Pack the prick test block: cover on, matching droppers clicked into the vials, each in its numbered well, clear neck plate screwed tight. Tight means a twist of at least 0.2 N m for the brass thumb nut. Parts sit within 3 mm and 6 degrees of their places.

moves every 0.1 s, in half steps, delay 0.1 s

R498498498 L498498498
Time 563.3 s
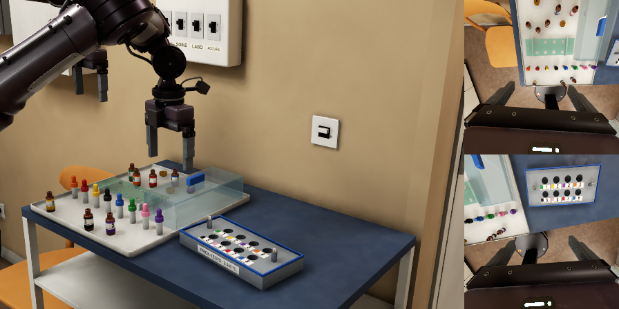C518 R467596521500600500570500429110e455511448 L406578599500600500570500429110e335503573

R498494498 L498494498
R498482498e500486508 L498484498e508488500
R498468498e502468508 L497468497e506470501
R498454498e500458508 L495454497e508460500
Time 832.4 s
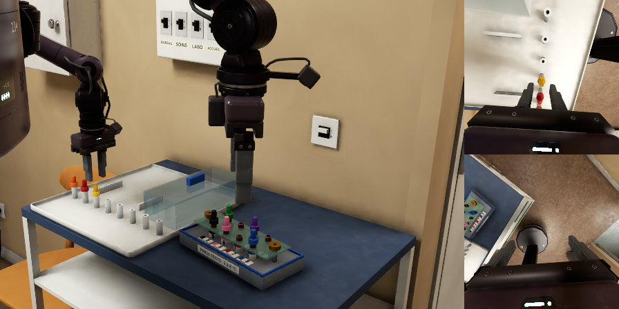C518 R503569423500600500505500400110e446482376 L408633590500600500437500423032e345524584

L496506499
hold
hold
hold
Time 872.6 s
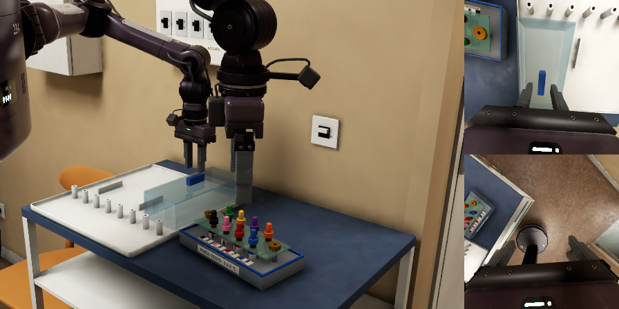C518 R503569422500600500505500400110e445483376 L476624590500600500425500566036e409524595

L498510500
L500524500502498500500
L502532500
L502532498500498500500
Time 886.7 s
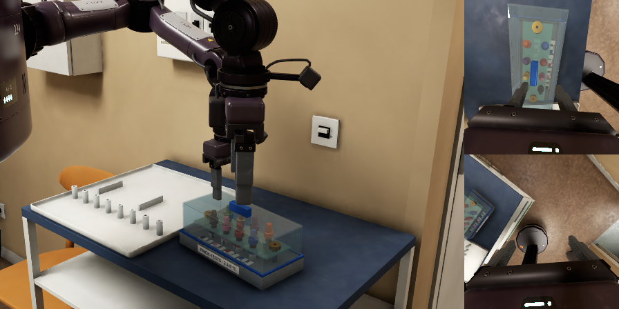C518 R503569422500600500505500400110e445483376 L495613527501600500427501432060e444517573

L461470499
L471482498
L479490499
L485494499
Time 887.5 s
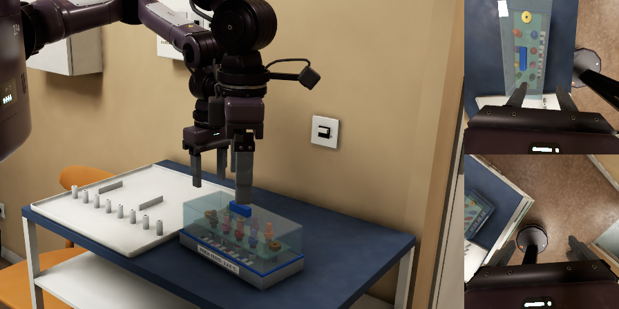C518 R503569422500600500505500400110e445483376 L488609527501600500427501432060e439514577

hold
hold
hold
hold
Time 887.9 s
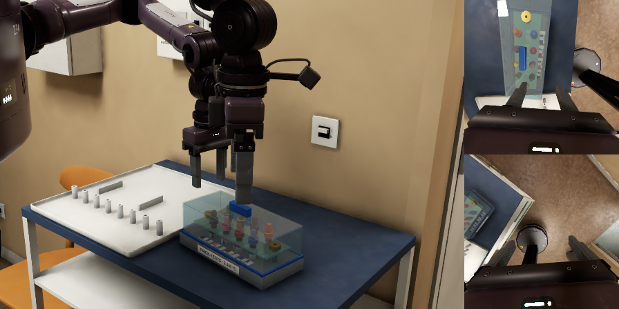C518 R503569422500600500505500400110e445483376 L488609527501600500427501432060e439514577

hold
hold
hold
hold
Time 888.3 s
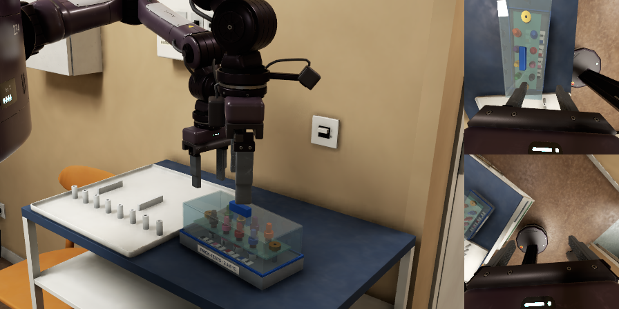C518 R503569422500600500505500400110e445483376 L488609527501600500427501432060e439514577

done
